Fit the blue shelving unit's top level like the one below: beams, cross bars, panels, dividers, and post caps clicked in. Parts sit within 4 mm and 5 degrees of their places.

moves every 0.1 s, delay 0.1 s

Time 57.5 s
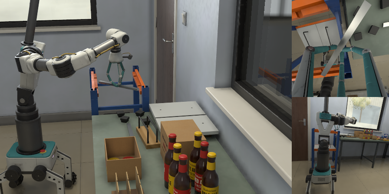C519 R463674796503600504447505416011t500483698i504509695m497509695e401628733

R490496572501482500500e527494537
R490498572501481500500e527498540
R490500572502481500500e527500543
R490501572502482500500
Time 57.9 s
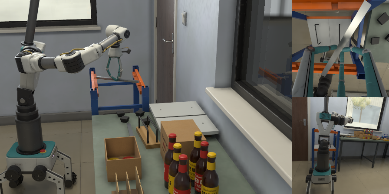C519 R460673820502600505466506406011t500483698i504509695m497509695e411625746

R490502572502482500500
R490501572501482499500
R490501572502481499500
R491502570502482499500
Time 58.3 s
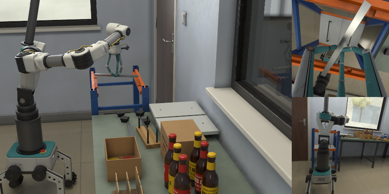C519 R457674844501600507487507401011t500483698i504509695m497509695e420625762

R491503567502483500500
R492505556501486500500
R493506544501489500500
R496507527501493500500
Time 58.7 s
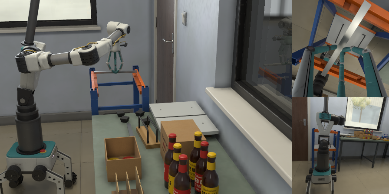C519 R455675867499600508507508401011t500483698i504509695m497509695e425625780

R497507515
hold
hold
R499499501500500499500
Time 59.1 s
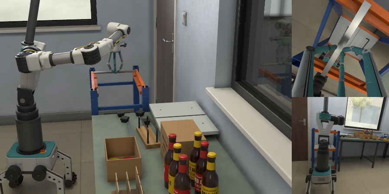C519 R454678874499600509513509401011t500483698i504509695m497509695e426627786

hold
hold
hold
R498502499499499500500
R498505498
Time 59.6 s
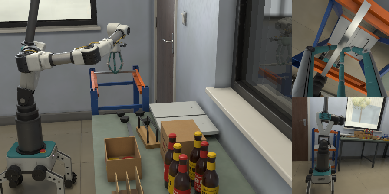C519 R454678874499600509513509401011t500483698i504509695m497509695e426626786

R498506499
R499505501499500499500
R500503502
R501502502
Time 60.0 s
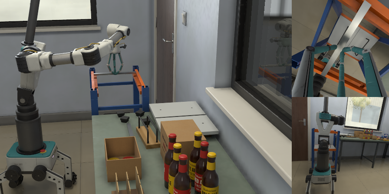C519 R454680873499600508514508401011t500483698i504509695m497509695e426627785

R502501501
R501501500
R499500500
R497501500
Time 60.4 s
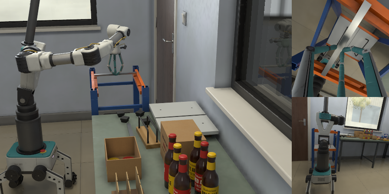C519 R454681873500600508514508401011t500483698i504509695m497509695e426628786

R497503501
R498506501
R499510502
R499512501
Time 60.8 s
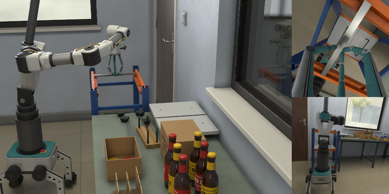C519 R454682873500600508514508401011t500483698i504509695m497509695e426628785

R499513501
R499511500
R499507501
hold
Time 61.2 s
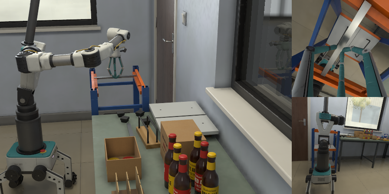C519 R454687873500600508514508401011t500483698i504509695m497509695e427631785

hold
Rt500539482i465474476m535474476
Rt500530488i475480485m524480485
Rt500510497i497493498m502493498
Rt500496501i514502504m486502504
Rt500494502i517504505m483504505
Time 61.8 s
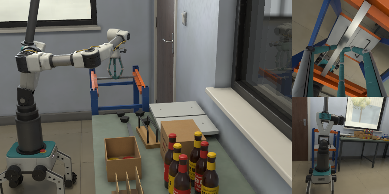C519 R454688873500600508514508401013t500482698i504509695m496509695e427631785

Rt500495502i518503505m482503505
Ri509502502
R499495501i501500500m499500500
R499490500t500499499i499500499m501500499
